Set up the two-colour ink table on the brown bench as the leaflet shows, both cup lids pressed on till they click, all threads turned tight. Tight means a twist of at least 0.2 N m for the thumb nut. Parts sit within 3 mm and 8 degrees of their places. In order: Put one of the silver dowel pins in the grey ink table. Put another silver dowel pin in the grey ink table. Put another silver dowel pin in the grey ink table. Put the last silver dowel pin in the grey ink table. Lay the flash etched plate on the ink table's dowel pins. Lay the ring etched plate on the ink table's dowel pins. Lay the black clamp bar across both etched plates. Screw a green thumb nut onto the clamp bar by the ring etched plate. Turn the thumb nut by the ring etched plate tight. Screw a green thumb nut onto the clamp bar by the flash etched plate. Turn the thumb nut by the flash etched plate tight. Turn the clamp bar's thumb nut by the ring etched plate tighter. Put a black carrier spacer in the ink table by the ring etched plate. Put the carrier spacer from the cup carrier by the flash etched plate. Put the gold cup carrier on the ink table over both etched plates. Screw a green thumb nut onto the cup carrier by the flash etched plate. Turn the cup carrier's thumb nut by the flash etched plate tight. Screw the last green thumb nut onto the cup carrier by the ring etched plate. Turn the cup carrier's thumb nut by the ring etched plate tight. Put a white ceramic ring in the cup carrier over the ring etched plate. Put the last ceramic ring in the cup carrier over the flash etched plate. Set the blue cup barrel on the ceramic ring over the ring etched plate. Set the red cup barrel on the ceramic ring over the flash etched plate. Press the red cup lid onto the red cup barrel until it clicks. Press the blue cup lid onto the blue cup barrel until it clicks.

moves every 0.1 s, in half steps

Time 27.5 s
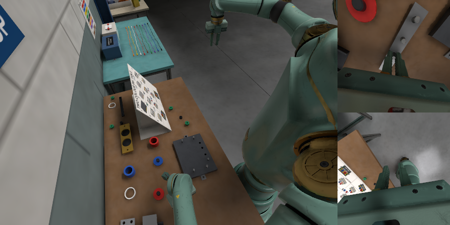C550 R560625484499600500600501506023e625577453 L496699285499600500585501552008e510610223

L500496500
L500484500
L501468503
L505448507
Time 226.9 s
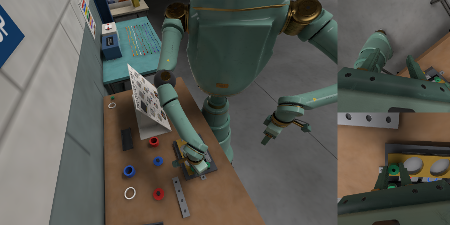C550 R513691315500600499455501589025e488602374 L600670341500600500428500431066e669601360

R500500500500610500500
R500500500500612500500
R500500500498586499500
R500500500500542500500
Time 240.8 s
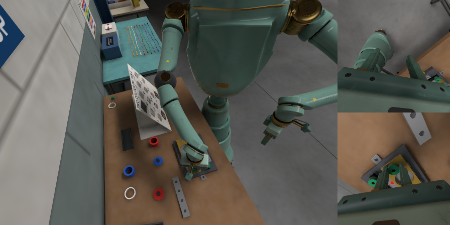C550 R513691315499600499401500515025e489603375 L600670341500600500428500431066e668601360

R502500501500612500500
R502500501501612498500
R502500501498610499500e500492496
R500500500498610499500
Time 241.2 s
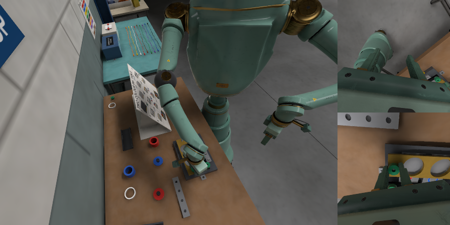C550 R513691315499600499455501589025e489602375 L600670341500600500428500431066e668601360

R500500500498610499500
R500500500500610500500
R500500500500602500500
R500500500498564499500
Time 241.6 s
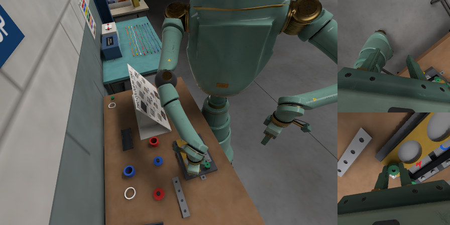C550 R513691315500600499530501595025e489602374 L601670341500600500428500431066e668601360

R502500501498522499500
hold
hold
R500500500500500500512
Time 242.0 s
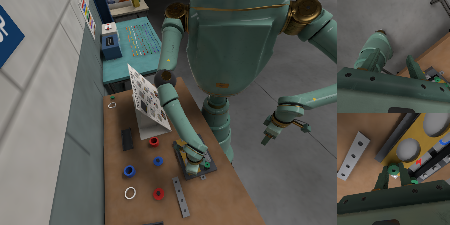C550 R513691315500600499534501594025e489602374 L600670341500600500428500431066e668601360

hold
hold
hold
R499498502500492500500
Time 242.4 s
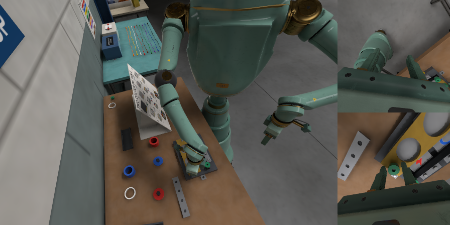C550 R513692315500600499534501594037e489602374 L600670341500600500428500431066e668601360

R499498502500452500500e499496497
R500500500500410500500
R500500500500392500500
R502498501500388500500
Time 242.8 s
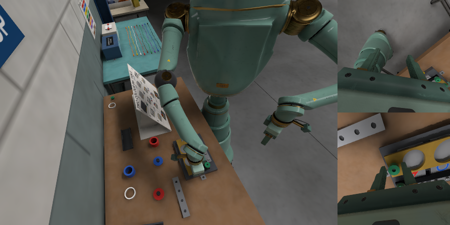C550 R513692315500600499469501595037e489602375 L601670341500600500428500431066e668601360

R500498500500388500500
R500500500500390500500e500500500
R499500502499390502500
R500498500499390502500
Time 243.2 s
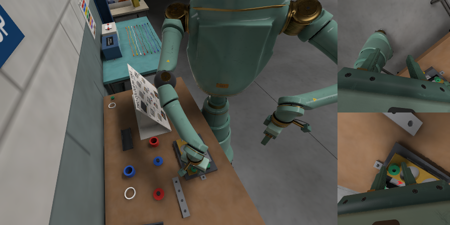C550 R513691315499600498408500540037e488603375 L600670341500600500428500431066e668601360

R499500502500388500500
R501500503500388500500
R500500500500388500500e504500500
R500500500500390500500
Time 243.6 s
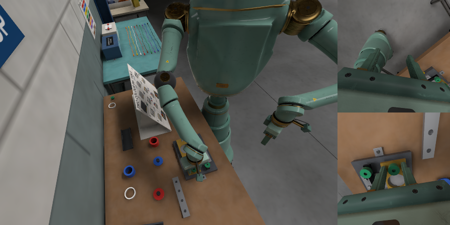C550 R513692315500600498409499458037e488604376 L600669341500600500428500431066e668601360

R502498501500390500500
R501500503500388500500
R500498500499388502500
R500498500499388502500
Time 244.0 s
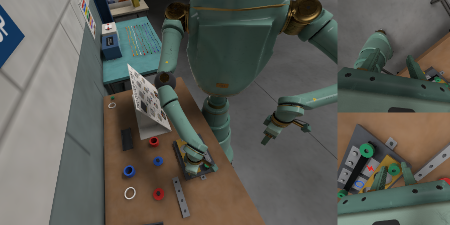C550 R513692315500600499462499408037e488605376 L600670341500600500428500431066e668601360

R500500500500390500500e501498498
R499500502500388500500
R500498500499390502500
R500500500499388502500
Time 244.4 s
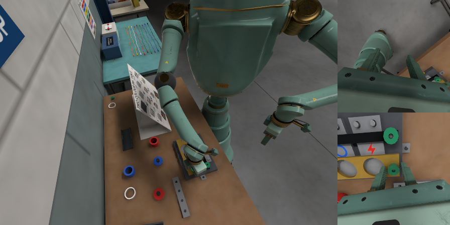C550 R513691315500600499543499410037e488605376 L600670341500600500428500431066e668601360

R500500500500388500500
R500500500500390500500
R500500500500388500500e500498500
R500498500500388500500
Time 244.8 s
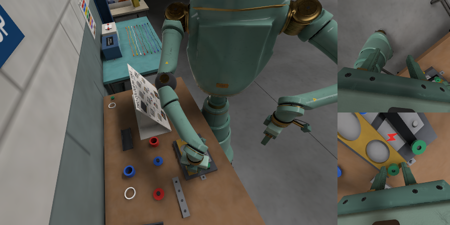C550 R513692315500600499596500473037e489606377 L600670341500600500428500431066e668601360

R500498500500388500500
R501500503500396500500
R499498502500436500500
R500498500
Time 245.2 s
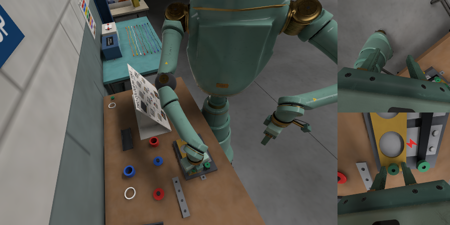C550 R513691315500600499591501542037e488607377 L600670341500600500428500431066e668601360

R500500500
hold
R500500500500500500463
hold
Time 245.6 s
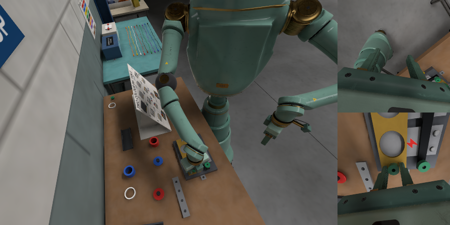C550 R513692315500600499591501542025e489607377 L600670341500600500428500431066e668601360

hold
hold
R501498503500508500500
R501498503498544499500
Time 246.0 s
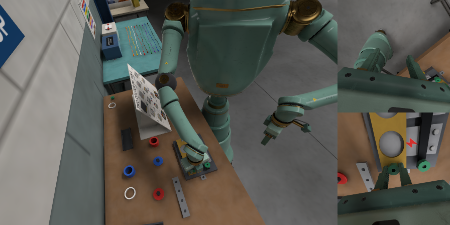C550 R513692315500600499592501540024e489607377 L600670341500600500428500431066e668601360

R502498501498582499500e499494497
R502498501500600500500
R502498501500604500500
R502498501500602500500
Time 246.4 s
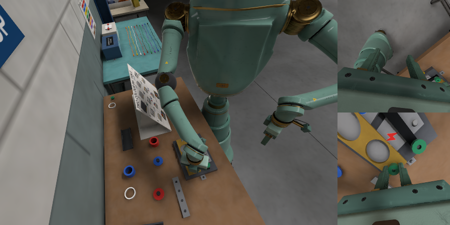C550 R513692315499600498593500462024e489606377 L600670341500600500428500431066e668601360

R502498501501604498500e497494496
R502498501500604500500
R502498501500602500500
R502498501498602499500
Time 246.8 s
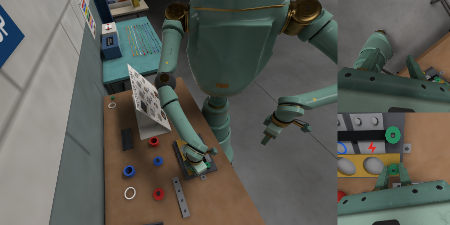C550 R513692315499600499547499412024e488606376 L600670341500600500428500431066e668601360

R502498501498604499500
R502498501498604499500e500494496
R503498499498602499500
R503500499498604499500
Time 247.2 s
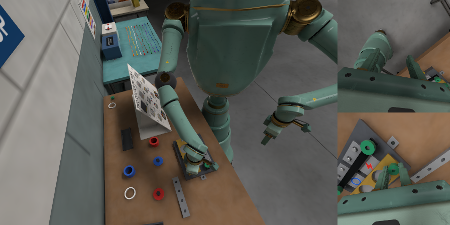C550 R513692315499600499461499408024e489605376 L600670341500600500428500431066e668601360

R503500499498600499500
R503498499498580499500
R503498499498562499500
R503498499498552499500
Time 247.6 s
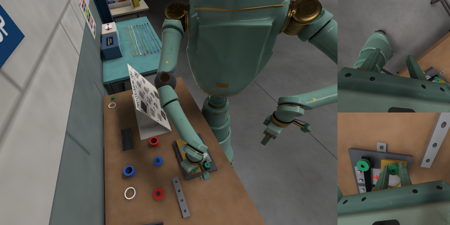C550 R513692315500600499420499440024e488605376 L600670341500600500428500431066e668601360

R503498499498550499500e500494496
R503498499500550500500
R503498499500550500500
R501498498498552499500
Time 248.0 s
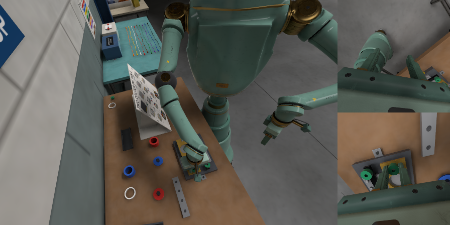C550 R513692315500600499402500480024e489604376 L600670341500600500428500431066e668601360

R501498498500552500500
R501498498500550500500
R501498498497548501500
R501498498499538502500
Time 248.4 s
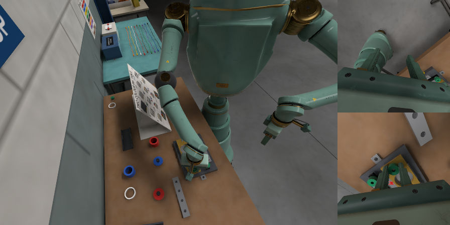C550 R513692315500600499401500515024e489604376 L600670341500600500428500431066e668601360

R500500500500498500500
hold
hold
hold
hold
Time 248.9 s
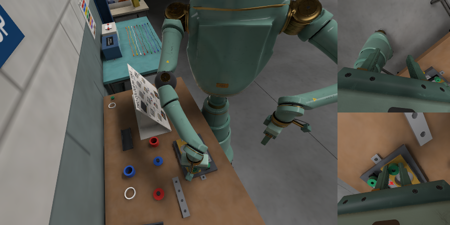C550 R513692315500600499401500512024e489604376 L600670341500600500428500431066e668601360

R500500500500498500517
hold
hold
hold
R499498502
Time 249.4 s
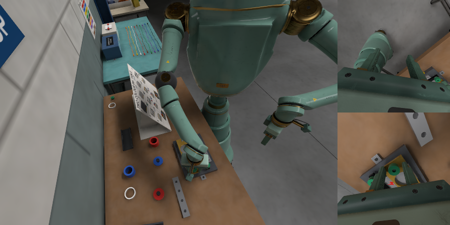C550 R513692315500600499401500511041e489604376 L601670341500600500428500431066e668601360

R494484503500502500500
R484464505497506501500
R458460513497518501500
R429466525496532500500
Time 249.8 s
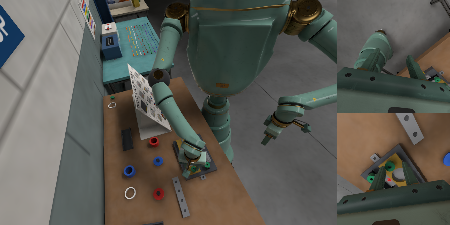C550 R509686316499600497402500518041e480600377 L601670341500600500428500431066e668601360

R408474533495542502500
R400480536495546502500e410468539
R397486537495546502500
R397492537494544503500
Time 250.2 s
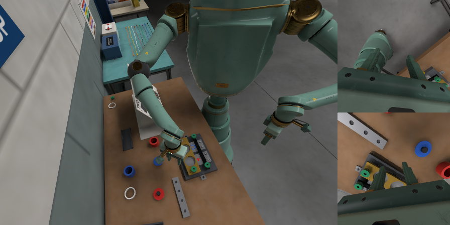C550 R488682324497600493413501549041e460594385 L600670341500600500428500431066e668601360

R395494536495544504500
R395494536495544504500
R394492537494546506500
R396492538496546507500
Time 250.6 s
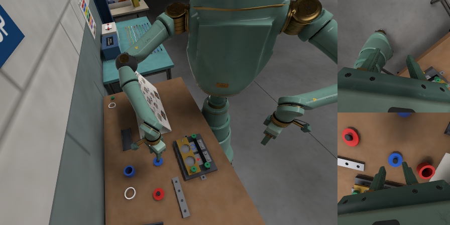C550 R467680331491599491431501572041e447591396 L600670341500600500428500431066e668601360

R400494536497544505500e464482540
R397494537497544505500
R397494541498544508500
R399494546498544508500
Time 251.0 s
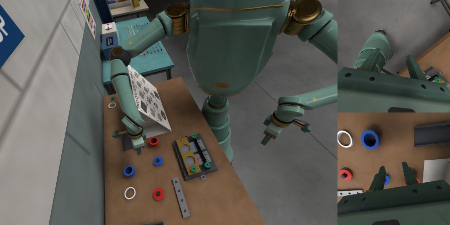C550 R445679339484598492460501591041e439588405 L600670341500600500428500431066e668601360

R405496555498544508500
R410498562498544508500
R415500570501544507500
R420500577501544507500
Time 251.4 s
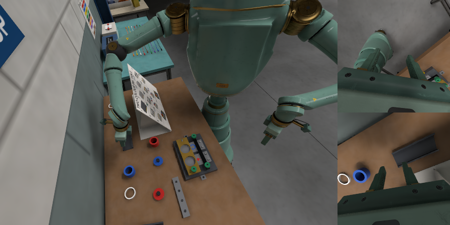C550 R424679352477597497493501600041e434586416 L600670341500600500428500431066e668601360

R431502583501542507500e481486547
R437504588502544508500
R443506594502544508500
R449508600502544508500
